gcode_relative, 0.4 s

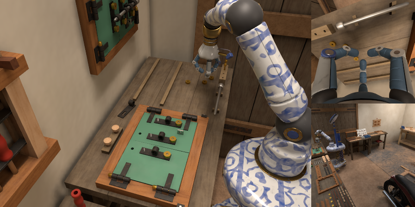R 368 -361 912, 0 1 -100, 72 70 0, 24, tips 0 -20 133, 17 10 133, -17 10 133. Base. Camera 273 645 1557, 24 -73 -64, -95 -30 -1

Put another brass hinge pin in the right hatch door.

G91 G1 X-33.7 Y-88.9 Z-0.2 A0.1 B0.0 C-7.1 S23.6
